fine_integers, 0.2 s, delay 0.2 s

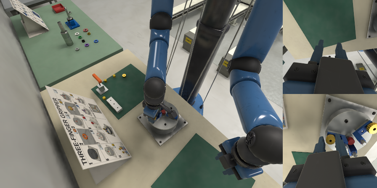R 495 115 132, 0 -1 -100, -96 -29 0, 30. L 490 426 223, 0 0 -100, -48 -88 0, 35. Base. Camera 730 321 763, -37 -44 -82, -72 69 -5
49540,11462,13189,25196,-18661,3,2973,48971,42618,22282,30411,-7822,19,3454,0,0,0

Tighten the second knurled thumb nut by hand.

49452,11397,13121,30846,-6091,41,2973,48963,42606,22296,30414,-7822,21,3454,-2,-10,-2
